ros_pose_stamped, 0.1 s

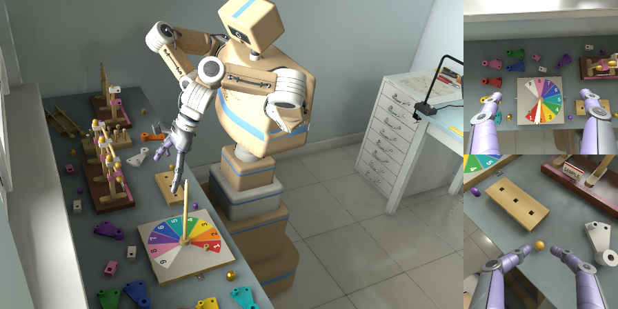R 334 -17 59, 44 36 -83, 63 -78 0, 31, tips 0 -24 146, 0 23 147. L 498 378 313, 37 0 -93, 0 -100 0, 126, tips 0 75 146, 0 -74 147. Base. Camera 789 1264 1051, -40 -71 -58, -90 43 9
right_pose: {position: {x: 0.3337, y: -0.0172, z: 0.0590}, orientation: {x: -0.901, y: -0.318, z: -0.277, w: 0.100}}
right_gripper: {position: 0.0312}
right_thumb: {thumb_x: 0.0000, thumb_y: -0.0244, thumb_z: 0.1461}
right_index: {index_x: 0.0000, index_y: 0.0234, index_z: 0.1467}
left_pose: {position: {x: 0.4976, y: 0.3783, z: 0.3127}, orientation: {x: 0.982, y: 0.000, z: 0.190, w: 0.000}}
left_gripper: {position: 0.1261}
left_thumb: {thumb_x: 0.0000, thumb_y: 0.0746, thumb_z: 0.1460}
left_index: {index_x: 0.0000, index_y: -0.0740, index_z: 0.1466}
base: {forward: 0.0000, left: 0.0000, turn_left: 0.000}

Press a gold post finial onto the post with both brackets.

right_pose: {position: {x: 0.3363, y: -0.0145, z: 0.0467}, orientation: {x: -0.901, y: -0.318, z: -0.277, w: 0.100}}
right_gripper: {position: 0.0321}
right_thumb: {thumb_x: 0.0000, thumb_y: -0.0246, thumb_z: 0.1459}
right_index: {index_x: 0.0000, index_y: 0.0244, index_z: 0.1467}
left_pose: {position: {x: 0.4977, y: 0.3782, z: 0.3127}, orientation: {x: 0.982, y: 0.000, z: 0.190, w: 0.000}}
base: {forward: 0.0000, left: -0.0001, turn_left: 0.000}
